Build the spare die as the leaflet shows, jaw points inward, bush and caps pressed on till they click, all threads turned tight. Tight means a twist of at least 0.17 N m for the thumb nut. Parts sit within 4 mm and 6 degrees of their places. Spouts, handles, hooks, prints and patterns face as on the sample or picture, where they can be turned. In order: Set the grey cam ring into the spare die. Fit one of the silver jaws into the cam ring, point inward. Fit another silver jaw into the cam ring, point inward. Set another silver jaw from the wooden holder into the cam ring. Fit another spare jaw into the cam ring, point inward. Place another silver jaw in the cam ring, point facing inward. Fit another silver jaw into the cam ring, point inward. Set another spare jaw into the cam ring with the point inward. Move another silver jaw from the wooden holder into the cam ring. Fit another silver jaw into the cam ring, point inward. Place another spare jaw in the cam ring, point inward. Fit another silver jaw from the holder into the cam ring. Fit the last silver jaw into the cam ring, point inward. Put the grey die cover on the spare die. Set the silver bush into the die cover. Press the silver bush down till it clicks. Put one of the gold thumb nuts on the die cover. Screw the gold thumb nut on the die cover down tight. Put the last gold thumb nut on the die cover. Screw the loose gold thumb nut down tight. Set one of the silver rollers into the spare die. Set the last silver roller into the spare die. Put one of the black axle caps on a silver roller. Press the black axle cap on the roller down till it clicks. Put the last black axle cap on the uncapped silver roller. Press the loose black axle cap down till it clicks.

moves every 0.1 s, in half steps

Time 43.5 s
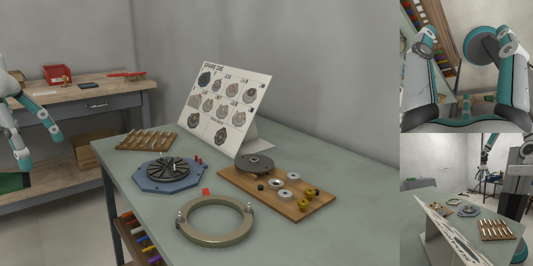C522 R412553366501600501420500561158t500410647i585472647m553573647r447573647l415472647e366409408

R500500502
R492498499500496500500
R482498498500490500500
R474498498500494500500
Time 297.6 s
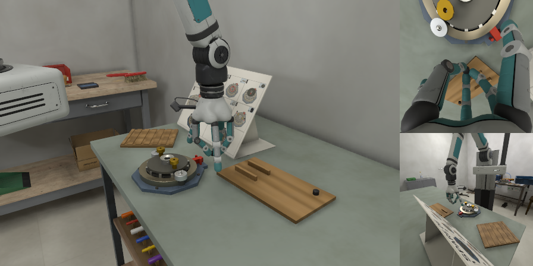C522 R502586433501600500592499538010t500488646i592470644m508511647r492511646l408470644e462436401

R405486550i497501501l503501501
R405486552500498502500l502501501
R405486552
R405488552
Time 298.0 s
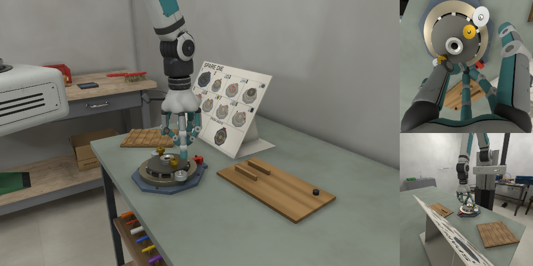C522 R481583445500600499592500539010t500488646i589471645m508511647r492511646l410471645e450431408

R407494550
R410506549
R426524540
R456540524
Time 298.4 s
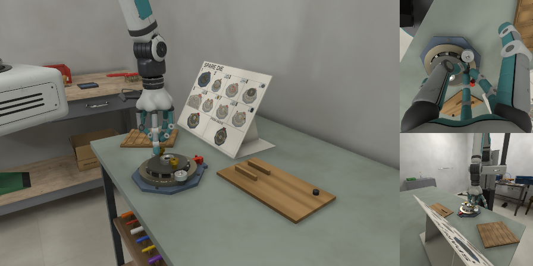C522 R464586455500600499592500539010t500488646i589471645m508510647r492511646l410471645e441431416

R481538508
R496518500
hold
hold
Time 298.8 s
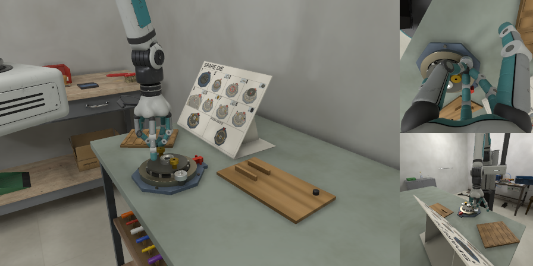C522 R463590456500600499592500539010t500488646i589471645m508510647r492511646l410471645e441435420

R500498498
hold
hold
R502498496
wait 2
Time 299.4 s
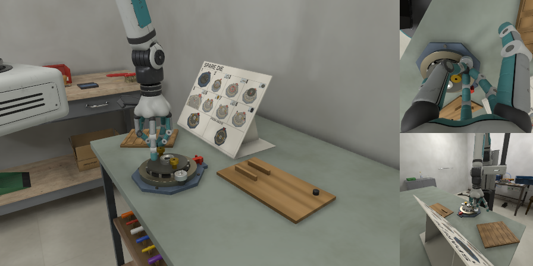C522 R463590456500600499592500539010t500488646i589471645m508510647r492511646l410471645e441435420

hold
R498506498508500501500
R498514496514500501500
R501516494
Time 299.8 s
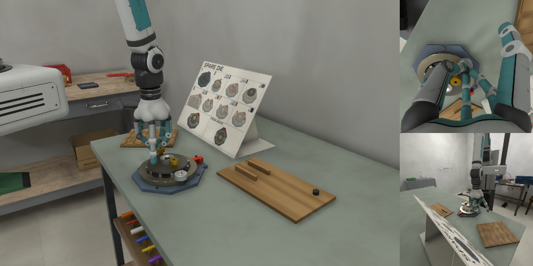C522 R462592456499600505592499539010t500488646i589471645m508510647r492511646l410471645e442435419

R502514496
R502510498
hold
Rm493493495
hold
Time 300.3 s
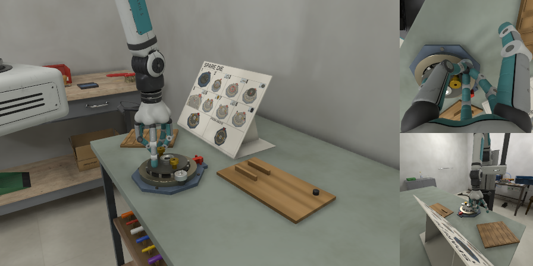C522 R463594456499600505592498539010t500488646i589471645m508510647r492511646l410471645e443437420

Rt500508496m494495496r504494496
Rt500503499m498498499r501498499
Rt500499500m501500500r500501500
hold
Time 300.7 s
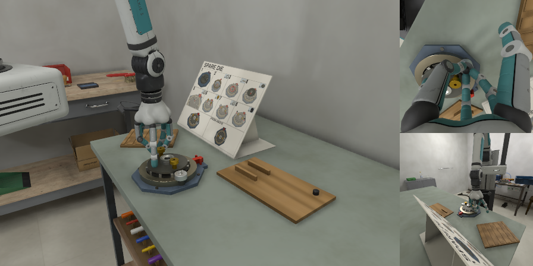C522 R463594456499600505592498539012t500487647i589471645m508511647r491511646l410471645e443437420

Rm501501500r500501500
Rt500499500r499501500
Rt500497500m502503500r498503500
Rt500496499m502503499
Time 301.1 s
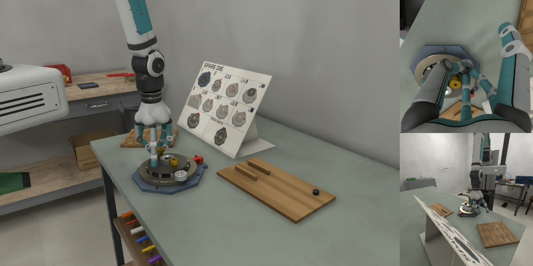C522 R463594456499600505592498539015t500485647i589471645m510512647r491513646l410471645e443437420

Rt500498500m501502500r499501500
Rt500499500
R500496498502500498500
R500484498
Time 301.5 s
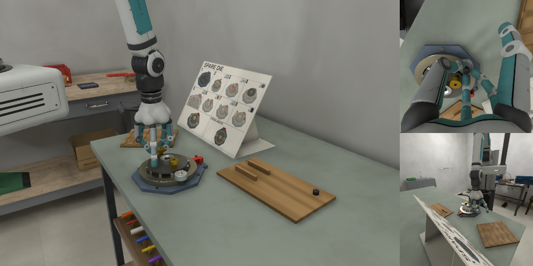C522 R463594456500600505592498539019t500483646i589471645m511514647r490514646l410471645e443437420

R500474498
R500480498i510497495l490497495
Ri513496492l487496492
Rt500499500i513496492r500501500l484495490
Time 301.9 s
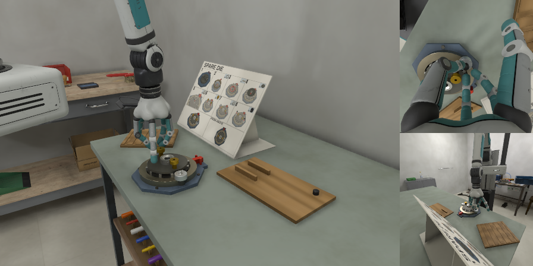C522 R463591456500600506592497539019t500483646i596469641m511514647r490514646l403469641e442434418

Ri513496491l488496491
Rt500501500i513496490m498498499r501499500l488496491
R500498496498498500500t500505500m496495499r502497500
R500498498496498500500
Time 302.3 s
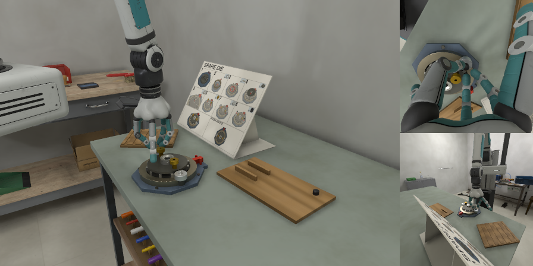C522 R463591456500600505592498539017t500483646i611464631m510513647r490514646l389464631e442434419

R502498498494498499500t500505500m497496500r502496500
R502498498494496499500t500505500m497496500r503496500
R500498500496496500500t500505500m497496500
R500500500496498500500t500505500m497496500r503496500
